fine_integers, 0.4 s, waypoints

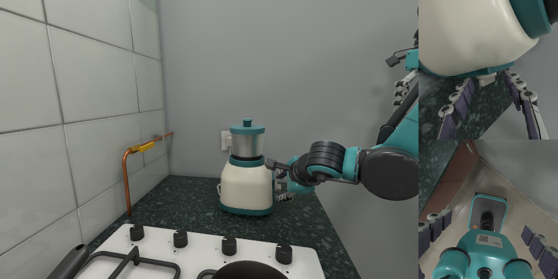R 424 80 300, 0 0 -100, 0 -100 0, 116. L 536 413 76, 81 -9 -58, 55 -25 80, 55. Camera -31 744 361, 96 -18 -20, -19 -98 -3
42357,7996,30050,31398,17,-26,11600,53565,41271,7627,18931,13926,8868,5549

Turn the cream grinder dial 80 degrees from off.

42356,7994,30044,31404,15,-9,11599,53641,41366,7569,18930,13936,8865,1545
